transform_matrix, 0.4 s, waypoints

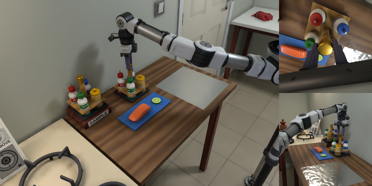R 849 284 177, 0 0 -100, 45 -89 0, 30. Base. Camera 207 989 735, 50 -61 -62, -79 -61 -5
matrix: 0.892 0.452 0.000 0.849 0.452 -0.892 0.001 0.284 0.001 -0.001 -1.000 0.177; gripper: 0.030
base: 0.000 0.000 0.000

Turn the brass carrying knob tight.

matrix: 0.907 0.420 0.001 0.849 0.420 -0.907 0.001 0.283 0.001 -0.001 -1.000 0.176; gripper: 0.041
